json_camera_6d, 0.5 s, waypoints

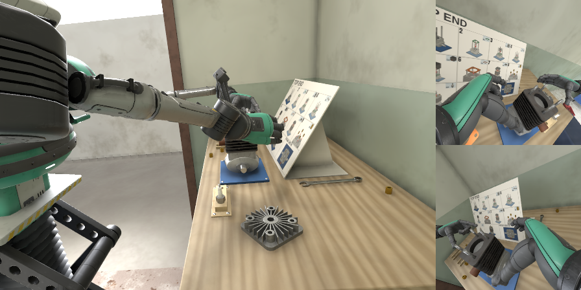R 89 -39 678, -8 19 98, 99 -13 11, 96, tips 15 -22 118, 21 115 119, 4 115 120, -12 116 117, -28 113 96. L 95 -111 905, -11 72 -68, -98 3 20, 69, tips 15 10 124, 15 -104 124, 7 -44 75, -10 -40 66, -21 -39 60. Base. Camera 347, -9 -95 -30
{"right": {"position": [0.089, -0.039, 0.678], "rotation": [-0.146, -0.974, 0.173, 0.986, -0.128, 0.110], "gripper": 0.096, "thumb": [0.015, -0.022, 0.118], "index": [0.021, 0.115, 0.119], "middle": [0.004, 0.115, 0.120], "ring": [-0.012, 0.116, 0.117], "little": [-0.028, 0.113, 0.096]}, "left": {"position": [0.095, -0.111, 0.905], "rotation": [-0.168, -0.689, -0.705, -0.979, 0.035, 0.200], "gripper": 0.069, "thumb": [0.015, 0.010, 0.124], "index": [0.015, -0.104, 0.124], "middle": [0.007, -0.044, 0.075], "ring": [-0.010, -0.040, 0.066], "little": [-0.021, -0.039, 0.060]}, "base": [0.000, 0.000, 0.000]}

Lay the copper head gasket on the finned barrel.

{"right": {"position": [0.089, -0.039, 0.678], "rotation": [-0.146, -0.974, 0.173, 0.986, -0.128, 0.110], "gripper": 0.096, "thumb": [0.016, -0.022, 0.118], "index": [0.021, 0.115, 0.119], "middle": [0.004, 0.115, 0.121], "ring": [-0.012, 0.116, 0.117], "little": [-0.028, 0.114, 0.096]}, "left": {"position": [0.093, -0.087, 0.934], "rotation": [-0.050, -0.497, -0.866, -0.999, 0.031, 0.040], "gripper": 0.040, "thumb": [0.015, -0.007, 0.121], "index": [0.017, -0.075, 0.107], "middle": [0.007, -0.044, 0.074], "ring": [-0.010, -0.040, 0.066], "little": [-0.022, -0.039, 0.060]}, "base": [0.000, 0.000, 0.000]}
